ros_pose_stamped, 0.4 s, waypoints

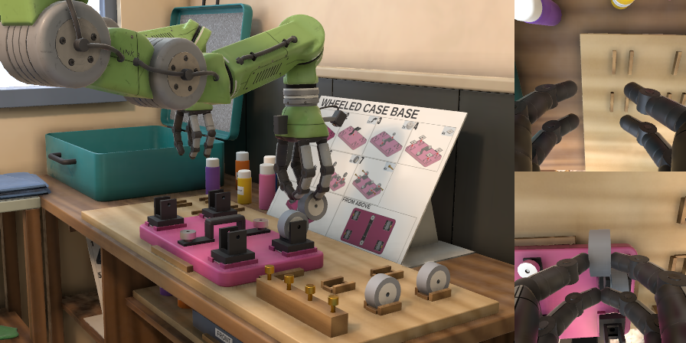R 555 -76 135, 0 -6 -100, 0 -100 6, 15, tips 18 -15 147, 18 16 146, -18 6 143, -18 -6 143. L 607 425 135, 0 0 -100, -1 -100 0, 43, tips 18 30 146, 18 -29 146, -18 -29 146, -18 29 146. Base. Camera -167 -1060 404, 53 83 -19, 84 -54 0
right_pose: {position: {x: 0.5551, y: -0.0757, z: 0.1349}, orientation: {x: 1.000, y: 0.001, z: 0.000, w: 0.029}}
right_gripper: {position: 0.0147}
right_thumb: {thumb_x: 0.0185, thumb_y: -0.0151, thumb_z: 0.1467}
right_index: {index_x: 0.0184, index_y: 0.0156, index_z: 0.1465}
right_middle: {middle_x: -0.0184, middle_y: 0.0064, middle_z: 0.1429}
right_ring: {ring_x: -0.0184, ring_y: -0.0060, ring_z: 0.1429}
left_pose: {position: {x: 0.6069, y: 0.4254, z: 0.1347}, orientation: {x: -1.000, y: 0.005, z: 0.001, w: 0.000}}
left_gripper: {position: 0.0429}
left_thumb: {thumb_x: 0.0182, thumb_y: 0.0295, thumb_z: 0.1464}
left_index: {index_x: 0.0184, index_y: -0.0293, index_z: 0.1464}
left_middle: {middle_x: -0.0184, middle_y: -0.0288, middle_z: 0.1461}
left_ring: {ring_x: -0.0184, ring_y: 0.0286, ring_z: 0.1463}
base: {forward: 0.0000, left: 0.0000, turn_left: 0.000}

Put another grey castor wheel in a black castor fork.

right_pose: {position: {x: 0.5192, y: 0.0869, z: 0.1669}, orientation: {x: 0.998, y: -0.004, z: 0.000, w: 0.058}}
right_gripper: {position: 0.0000}
right_thumb: {thumb_x: 0.0185, thumb_y: -0.0050, thumb_z: 0.1426}
right_index: {index_x: 0.0184, index_y: 0.0007, index_z: 0.1406}
right_middle: {middle_x: -0.0184, middle_y: 0.0024, middle_z: 0.1409}
right_ring: {ring_x: -0.0184, ring_y: -0.0020, ring_z: 0.1410}
left_pose: {position: {x: 0.6069, y: 0.4253, z: 0.1347}, orientation: {x: -1.000, y: 0.005, z: 0.001, w: 0.000}}
left_gripper: {position: 0.0431}
left_index: {index_x: 0.0184, index_y: -0.0294, index_z: 0.1463}
left_middle: {middle_x: -0.0184, middle_y: -0.0284, middle_z: 0.1461}
left_ring: {ring_x: -0.0184, ring_y: 0.0287, ring_z: 0.1462}
base: {forward: 0.0001, left: -0.0001, turn_left: 0.000}
